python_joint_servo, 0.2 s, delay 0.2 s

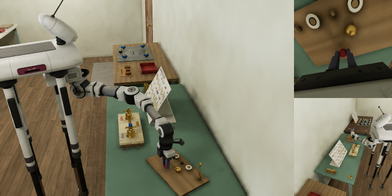R joints 42 92 100 51 83 83 88, 503 -628 48, 0 0 -100, -1 -100 0, 22. Torso joints 673. Base. Camera -46 -1555 1027, 39 79 -47, 89 -45 -3
arm.servo_j([0.736, 1.598, 1.739, 0.887, 1.443, 1.455, 1.542])
arm.gripper.move(0.022)
torso.move(0.673)
base.move(0.000, 0.000, 0.000)

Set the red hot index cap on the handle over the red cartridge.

arm.servo_j([0.443, 1.680, 1.711, 1.296, 1.427, 1.467, 1.492])
arm.gripper.move(0.011)
